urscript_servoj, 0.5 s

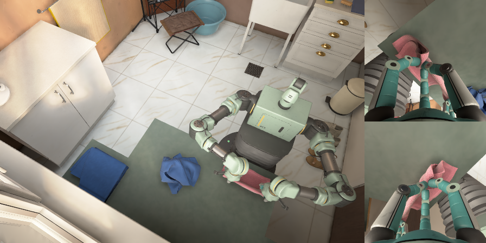R joints 100 27 -84 99 -119 124 31, 467 -99 942, -7 0 -100, -100 0 7, 5, tips 0 -1 145, 11 9 146, -14 9 143. L joints 102 27 -87 100 -116 121 32, 468 104 941, -7 0 -100, 100 0 -7, 9, tips 0 -2 142, 15 -12 143, -13 -10 143. Torso joints 244. Base. Camera 903 -171 2183, -44 -23 -87, -47 88 0
servoj([1.7495, 0.4646, -1.4689, 1.7304, -2.0741, 2.1676, 0.5382]) # right
rq_move(245) # right
set_thumb([0.000, -0.001, 0.145]) # right
set_index([0.011, 0.009, 0.146]) # right
set_middle([-0.014, 0.009, 0.143]) # right
servoj([1.7771, 0.4797, -1.5115, 1.7369, -2.0253, 2.1143, 0.5574]) # left
rq_move(238) # left
set_thumb([0.000, -0.002, 0.142]) # left
set_index([0.015, -0.012, 0.143]) # left
set_middle([-0.013, -0.010, 0.143]) # left
set_torso([0.244])
set_base([0.000, 0.000, 0.0000])

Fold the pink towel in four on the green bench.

servoj([1.7025, 0.4081, -1.5439, 1.5090, -2.0854, 2.1127, 0.3899]) # right
rq_move(207) # right
set_thumb([0.000, 0.024, 0.126]) # right
set_index([-0.022, -0.012, 0.117]) # right
set_middle([0.013, -0.007, 0.123]) # right
servoj([1.7248, 0.4107, -1.5871, 1.5045, -2.0386, 2.0649, 0.4060]) # left
rq_move(224) # left
set_thumb([0.000, -0.023, 0.127]) # left
set_index([-0.011, 0.007, 0.123]) # left
set_middle([0.012, 0.007, 0.124]) # left
set_base([0.000, 0.000, 0.0003])
